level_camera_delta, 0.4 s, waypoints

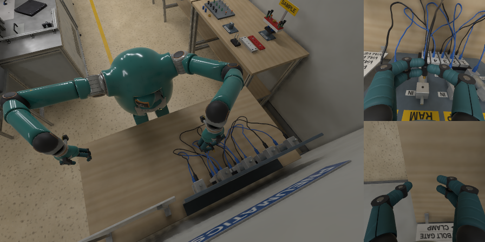R -476 798 205, 0 100 -1, 92 0 40, 50, tips 0 -34 146, 12 33 147, -12 33 147. L 136 672 234, 7 99 -14, 90 0 43, 5, tips 0 13 130, 12 -8 130, -12 -11 131. Base. Camera 974, 2 88 47, 100 -2 0

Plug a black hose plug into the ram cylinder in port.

R500500500500500500501t500500500i500500500m500500500 L524521449498506500495t500486490i500510494m500513492 B500500500
